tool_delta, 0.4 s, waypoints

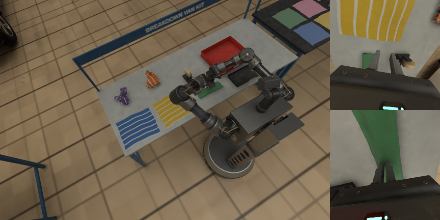R 277 1373 899, 0 100 -1, 45 0 -89, 8. L 113 1261 805, -19 93 32, -46 -37 81, 28. Base. Camera 1407, -8 89 45, 100 9 0

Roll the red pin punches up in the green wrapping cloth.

R500500503500500500501 L500500500 B500500500
